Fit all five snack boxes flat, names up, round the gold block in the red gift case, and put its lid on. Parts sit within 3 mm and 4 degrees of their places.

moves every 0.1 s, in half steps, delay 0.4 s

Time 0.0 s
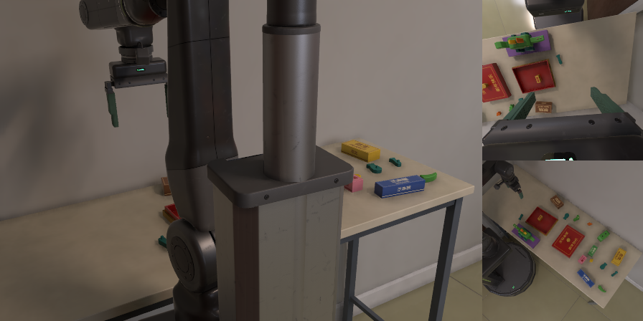C522 R447578499500600500410500457110e487495418

hold
B500497500
B499489500
B499477500
B498465500
B497455500
B497448500
B497441501
R500500500 B496437501
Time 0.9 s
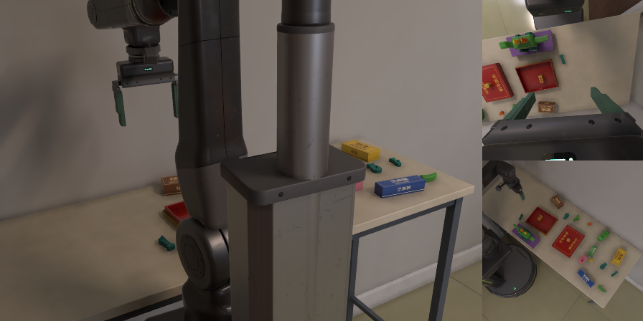C522 R453578501500600500410500457110e491495420

B496434500
B496434500
B496435500
B496439500
B497445500
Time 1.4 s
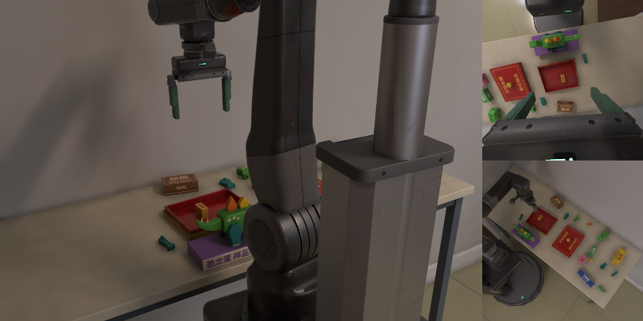C522 R481578513500600500410500457110e518495431

B498452501
B498461500
B498472500
B499484500
hold
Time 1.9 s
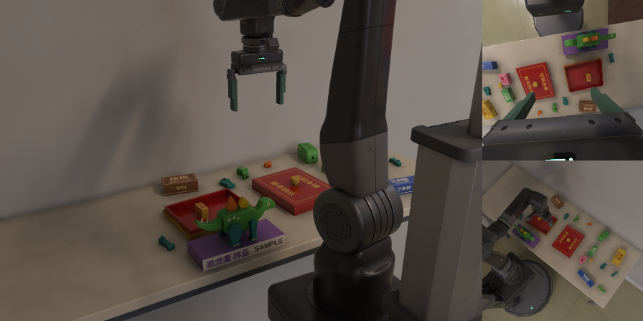C522 R512578525500600500410500457110e549495444

hold
hold
hold
hold
hold
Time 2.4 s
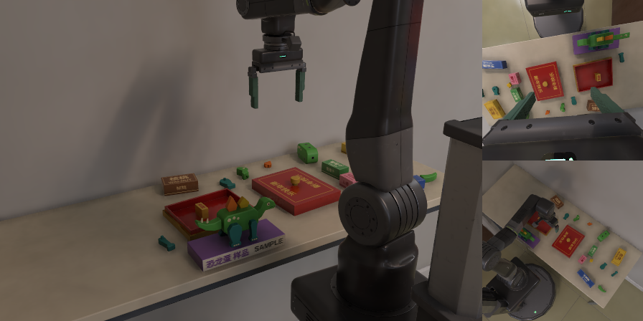C522 R521578529500600500410500457110e561495449

hold
R514496516500500500479
R530494536500498500500
R546496557
R558498573500498500500
R567500584500496500500
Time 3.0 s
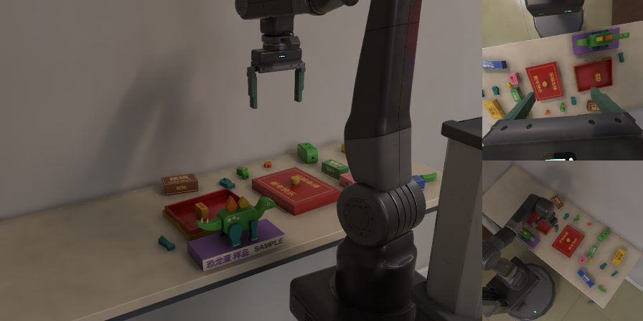C522 R521578529500600500410500457110e560495449

R569500586
R569500586502496498500
R569500584502496498500
R571498584502496498500
R571498586
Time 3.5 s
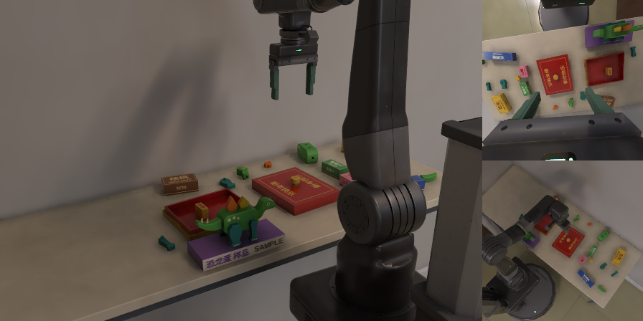C522 R534577545499600499411499455089e557496458

R569500586500496500500
R569502586
R569504584502496498500
R569506584
R567512582502496498500
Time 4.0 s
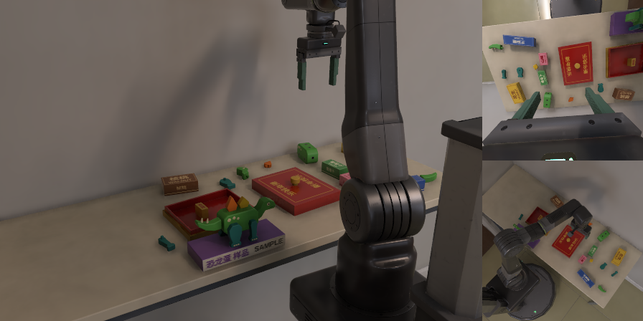C522 R553577568500600500412500452089e556501477

R567520582500496500500
R565530580
R562540577502498500500
R558552571502496498500
R555562567502496498500
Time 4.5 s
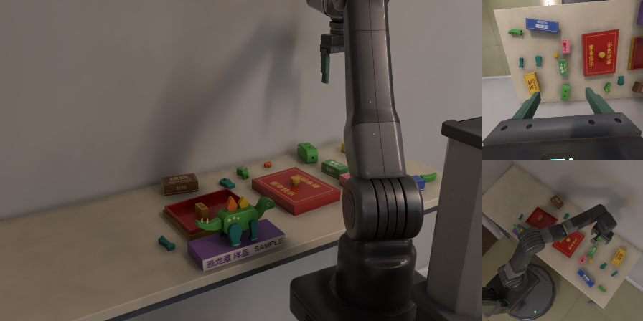C522 R571579592500600500414500449089e560511500

R548574560502496500500
R541582551502496500500
R534590540
R526596533500496498500
R519600524
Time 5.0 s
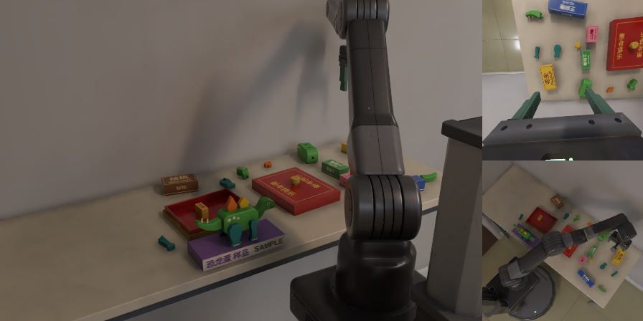C522 R588592613500600499416500446089e567529522

R512602517502496500500
R509590509
R504574502502498500500
R500554500
R500538498
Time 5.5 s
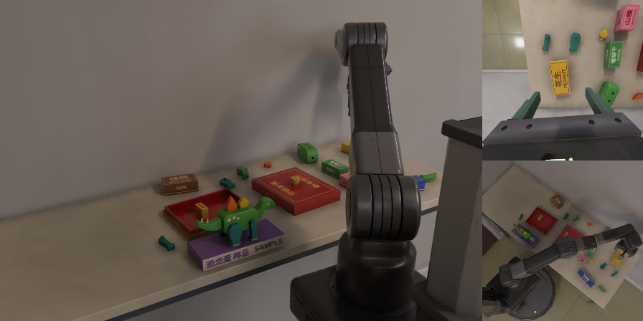C522 R597617624500600499418500443089e572546535

R500518498
hold
hold
hold
hold
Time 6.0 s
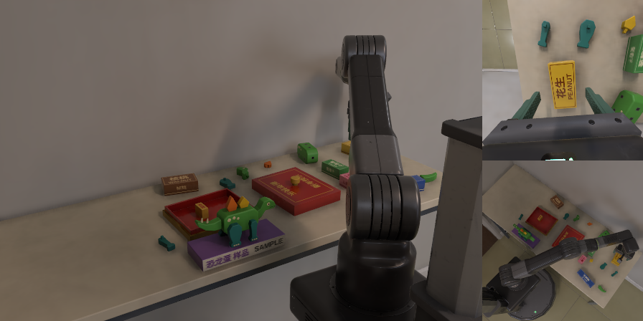C522 R598636626500600500419500442089e573553539

hold
R498496496
hold
R498496496
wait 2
R496516498
R494534497
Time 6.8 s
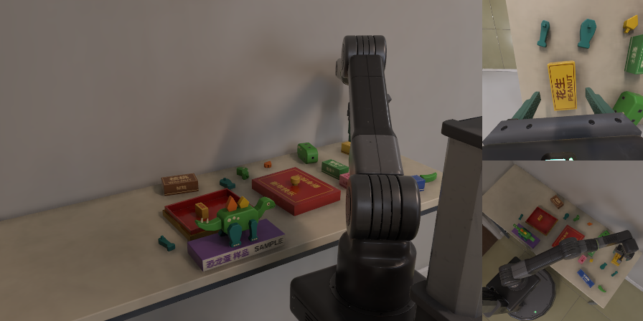C522 R598636625500600500419500442089e573552539

R496542498
R498532498
R498518498
hold
hold
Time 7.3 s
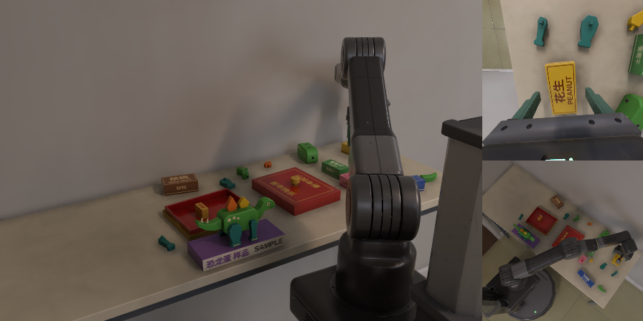C522 R598641625500600500419500442089e573553540

R500498496500498500463
hold
R498498498
hold
hold
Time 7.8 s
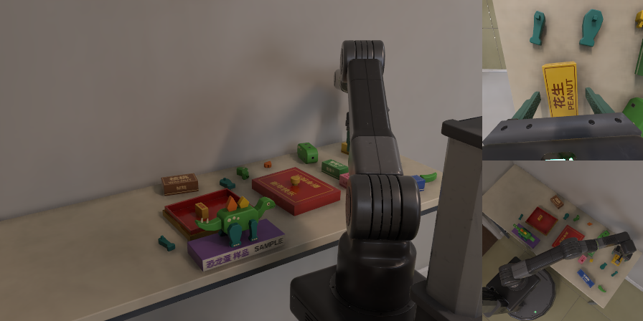C522 R597645625500600500419500442089e573555541

hold
hold
hold
R500494496500500500494
R500474496
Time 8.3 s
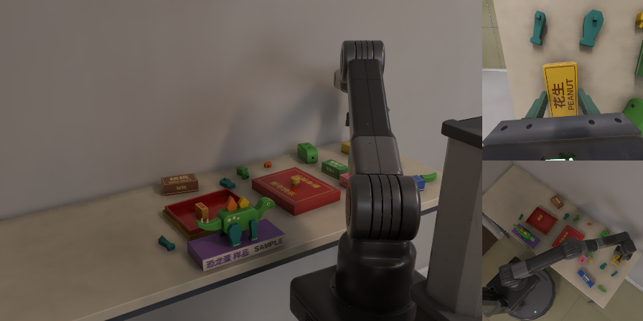C522 R597645625500600500419500441057e573555541

R496450496
R486428484500490500500
R471420471500478500500
R451428450500472500500
R435448432500470500500
R426466423500470500500
R422478421500472500500
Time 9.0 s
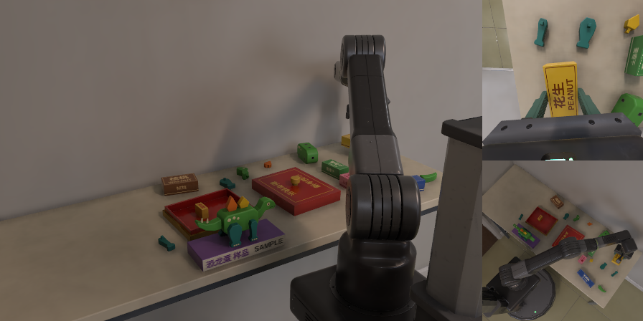C522 R596636624500600500421500439057e572550538

R422490421498472500500
R422494421498470500500
R422496421500470500500
R423496419500470500500
R423498419500470500500
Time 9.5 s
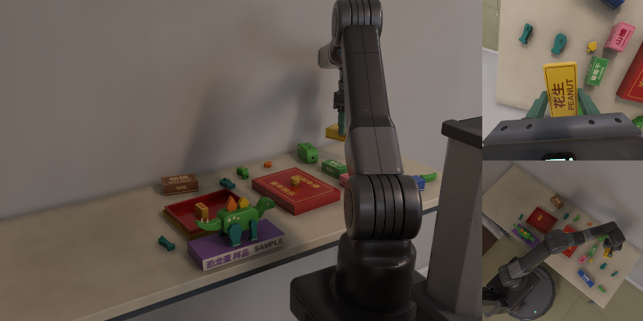C522 R580624607500600500440500420057e563529523

R422498421500472500500
R422498421500472500500
R422498421498470500500
R423498419498470502500
R422498421500472502500
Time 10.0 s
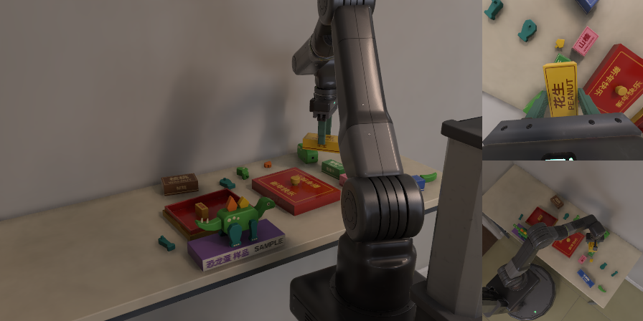C522 R559624586500600500464500407057e554516507

R422496421500472500500
R422498421500470500500
R422498421500470502500
R424498421498470502500
R424498421498470500500
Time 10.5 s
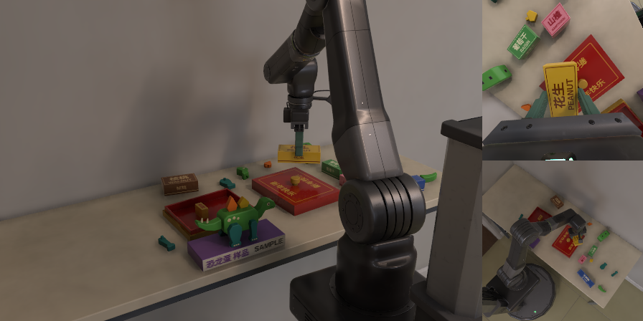C522 R538624566500600500491500400057e546508492

R422498421500472500500
R422498421500472502500
R424498421500470502500
R426504423500470502500
R430514428500472500500
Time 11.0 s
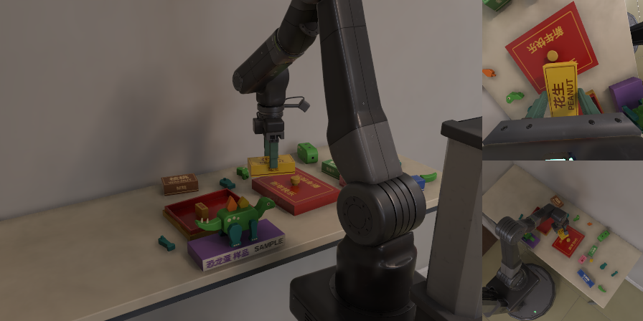C522 R517624545501600500519500402057e540504479

R444528441498476500500
R460540459498480502500
R478542479500486502500
R493534491500492502500
R500518498500496500500
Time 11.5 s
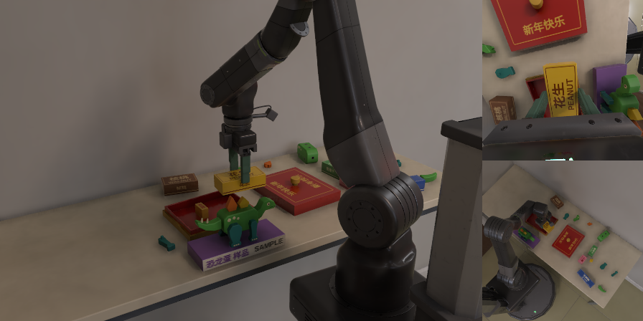C522 R496625524501600501544500410057e535502469

R502504500
hold
hold
hold
hold
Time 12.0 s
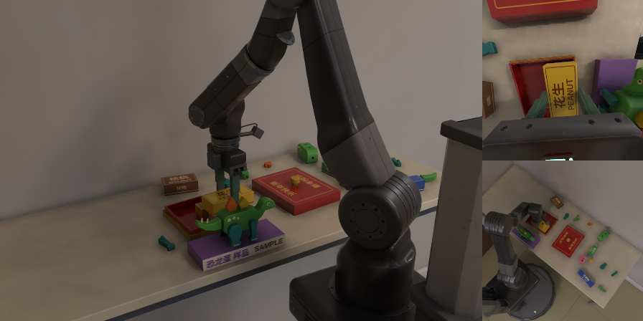C522 R490634518500600500555500416057e528505471

R504500500
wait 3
R502502500
R502508500
R502512500
R502516500
R500522500
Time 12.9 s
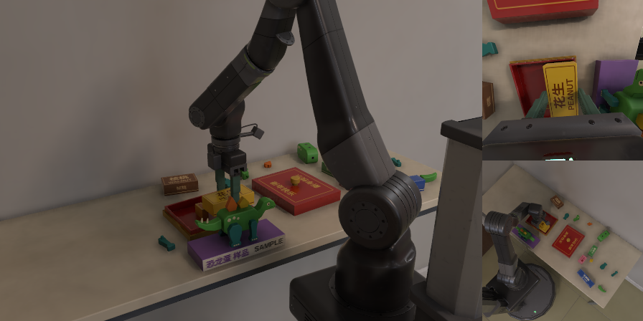C522 R491634519500600500555500416057e527505471

R500526500
R502526498
R502520498
R502510498
hold
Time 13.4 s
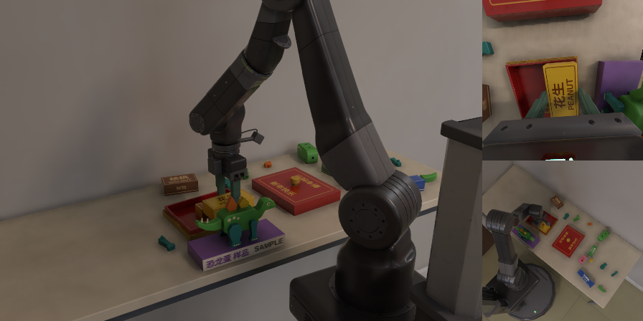C522 R491639519500600500555500416057e525507473

hold
R502500498500500500515
R502500498500500500508
hold
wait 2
R502498500
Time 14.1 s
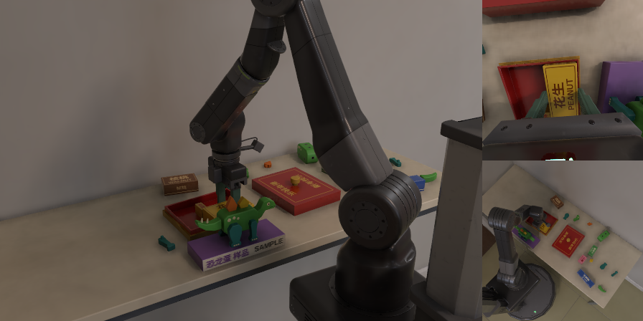C522 R491643519500600500555500416057e522509475

R502494500
R502476500
R508456503
R533444514
R559444529500502502511
R580458541
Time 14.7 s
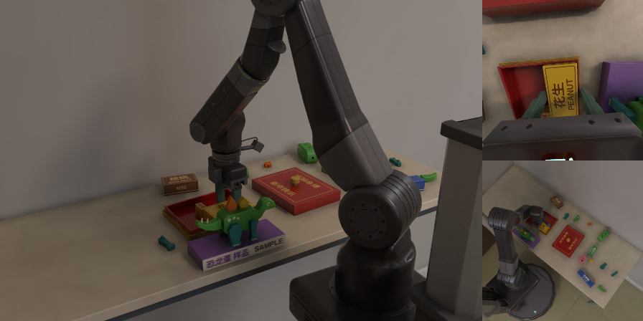C522 R491643519500600500555500416065e522509475

R591478546500504500500
R597492549
R597498549500502498500
R597500549500502498500
R599500551
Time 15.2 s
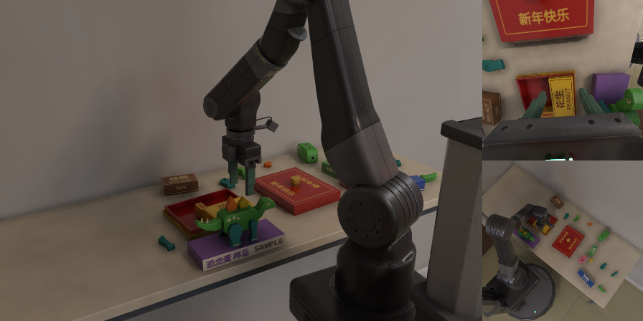C522 R502631525499600500554500416067e534503472

R599500551502502498500
R597500549502504498500
R597500549
R599500551500502498500
R599500551500502498500
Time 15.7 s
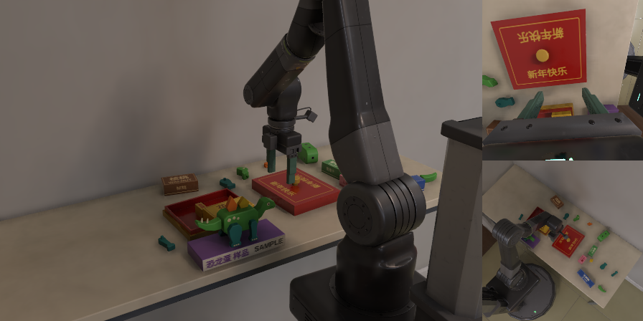C522 R527630538499600499552500415076e544502478

R597500551500502498500
R595502549500502500500
R591504546500504500500
R578512539
R561522531
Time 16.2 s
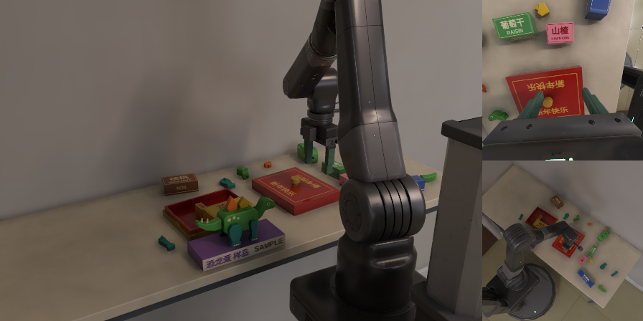C522 R554630551500600500550500413076e553504487

R536530518
R515530508
R502518500502502498500
hold
hold
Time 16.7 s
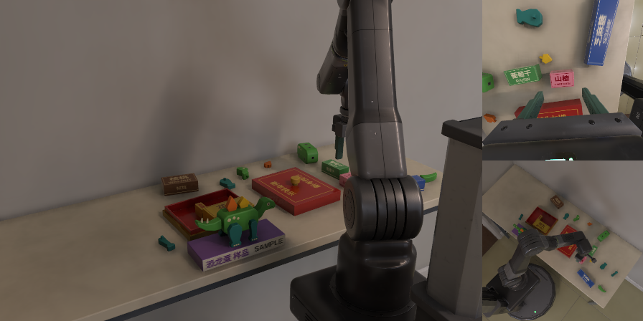C522 R576632563499600499548500412076e562509498

hold
R500498498
hold
R498498496
hold
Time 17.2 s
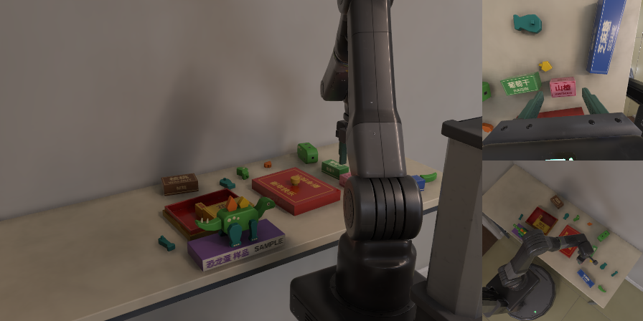C522 R578637564500600500547500412076e563511501

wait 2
R498514498
R498528496
R498534496
R498526498
R498514498
hold
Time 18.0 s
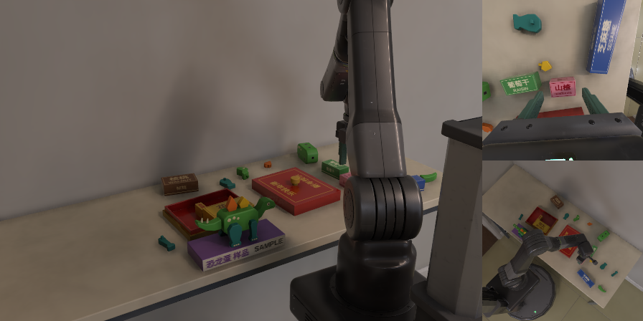C522 R578638564500600500547500412076e562512502

hold
R500498496500500500476
hold
hold
hold
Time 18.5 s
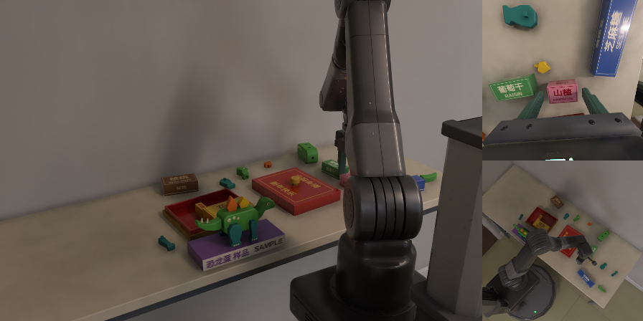C522 R577644564500600500547500412076e562514506

hold
hold
R500496498
R500478498
R496456498500502500494
R485434492500514500500
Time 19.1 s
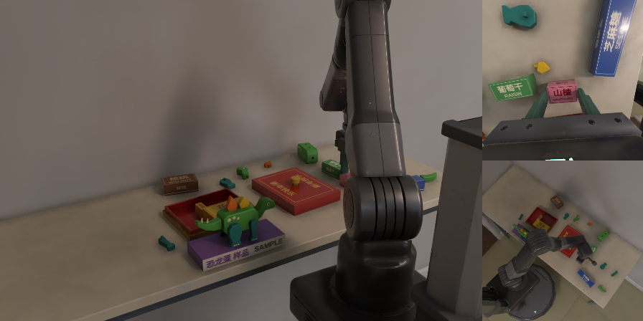C522 R577644564500600500547500412057e562514505

R469424488500526500500
R448432480500532500500
R427448470500536500500
R415466464500536500500
R409478464500536500500
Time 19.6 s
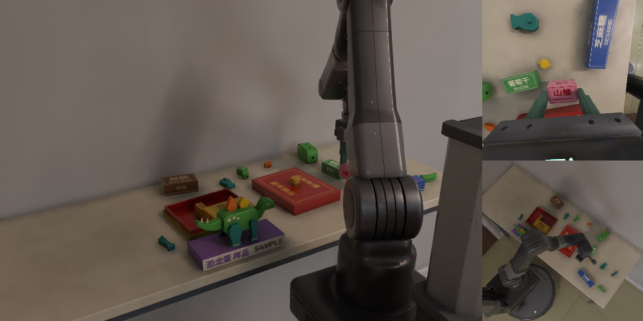C522 R575633563500600500541500409057e562510500

R409488466500536502500
R408494463500538502500
R408496463500538502500
R408498463500536500500
R409500464500536500500
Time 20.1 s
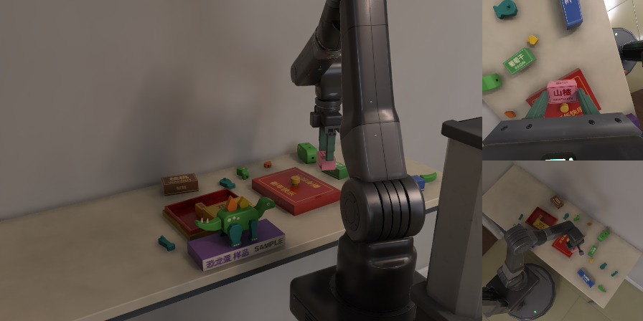C522 R555623555501600500509500400057e555504486

R409500464500536502500
R409498464500536502500
R409498464498536502500
R409500464498538502500
R409500464500538502500
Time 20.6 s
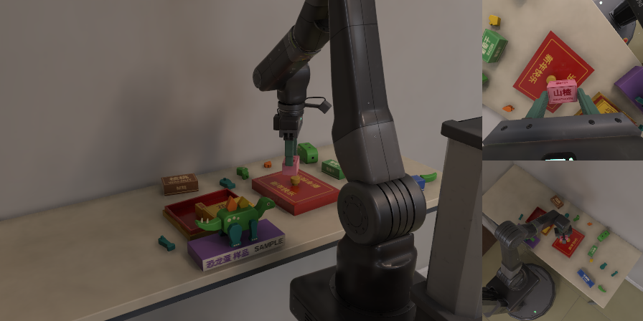C522 R530622546501600501475501403057e547502479

R408498463500536502500
R409500466500536502500
R411506466500536502500
R415514466500536502500
R433528472500532500500
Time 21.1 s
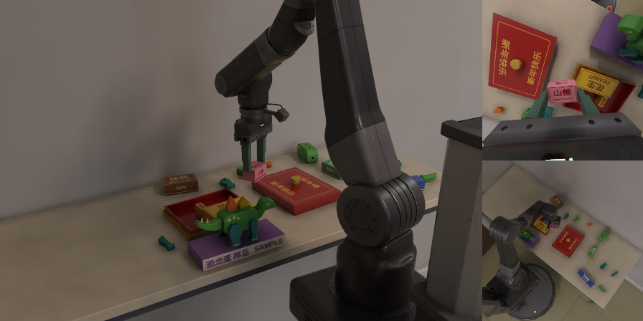C522 R505622536500600500443500418057e538503475

R454538483500526500500
R477540491500518502500
R492532495500512502500
R502516498
hold
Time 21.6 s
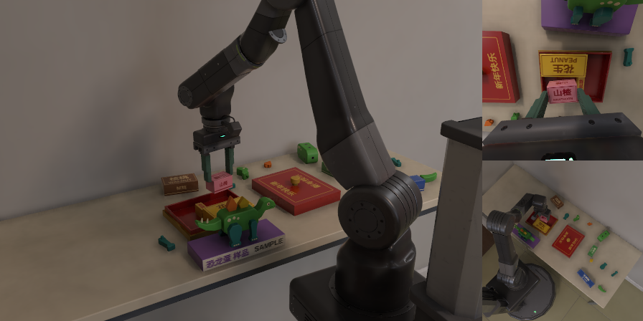C522 R484627528501600500421501439057e527506473

hold
R502500498
hold
R502500500
R502502500498500500500
